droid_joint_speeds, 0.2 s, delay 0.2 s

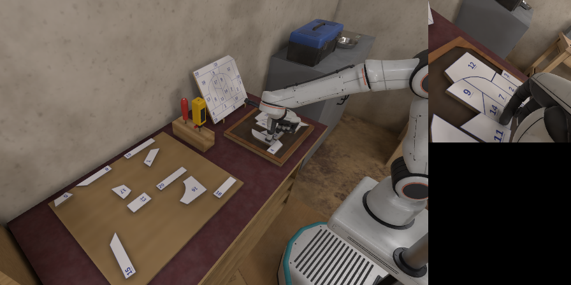R joints -23 13 110 -64 87 99, 549 57 26, 3 -1 -100, 10 -99 1, 19, tips 24 38 155, 24 93 157, 9 64 89, -14 60 80, -31 59 72. Torso joints 408. Base. Camera 119 822 744, 54 -50 -67, -67 -74 1

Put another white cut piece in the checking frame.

[0.00, 0.00, 0.00, 0.00, 0.00, 0.00, 0.83, 0.000, 0.000, 0.000, 0.000, 0.009, 0.000, 0.000, -0.008, 0.038, 0.001, -0.007, 0.018, -0.001, -0.010, 0.021, 0.000, 0.000, 0.000, 0.00]
